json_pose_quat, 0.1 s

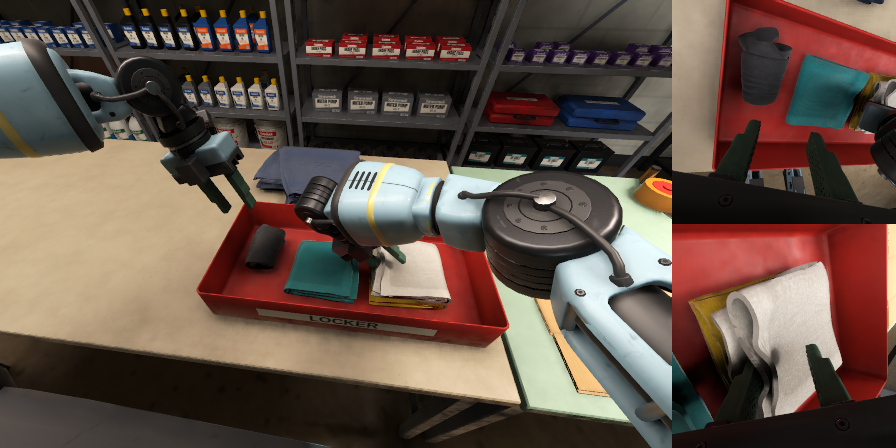R 525 -52 885, 3 -69 -72, 2 -72 69, 43. L 517 248 1017, 1 -32 -95, 2 -95 32, 46. Base. Head 8 46. Camera 183 12 1338, 69 10 -72, 15 -99 0
{"right": {"position": [0.525, -0.052, 0.885], "rotation": [0.371, 0.929, 0.015, 0.008], "gripper": 0.043}, "left": {"position": [0.517, 0.248, 1.017], "rotation": [0.160, 0.987, 0.011, 0.001], "gripper": 0.046}, "base": [0.000, 0.000, 0.000], "head": [0.148, 0.800]}

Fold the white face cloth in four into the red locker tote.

{"right": {"position": [0.526, -0.049, 0.886], "rotation": [0.371, 0.928, 0.015, 0.008]}, "head": [0.148, 0.802]}
